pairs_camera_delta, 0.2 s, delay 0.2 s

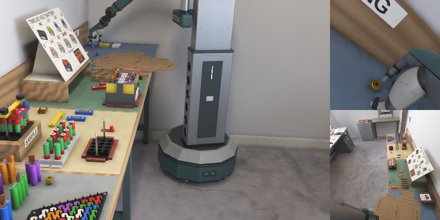R -486 -475 2641, -3 93 36, -98 -10 18, 20, tips 15 23 124, 15 71 126, 6 44 75. Base. Camera 1431, 4 -93 -37

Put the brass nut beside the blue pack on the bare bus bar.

position x=-20 y=+3 z=+3 rotation rx=+0.1 ry=-0.2 rz=+0.6 grip=+1 thumb thumb_x=+0 thumb_y=+1 thumb_z=+0 index index_x=-1 index_y=-1 index_z=+0 middle middle_x=+0 middle_y=+0 middle_z=+0 | base forward=+0 left=+0 turn_left=+0.0
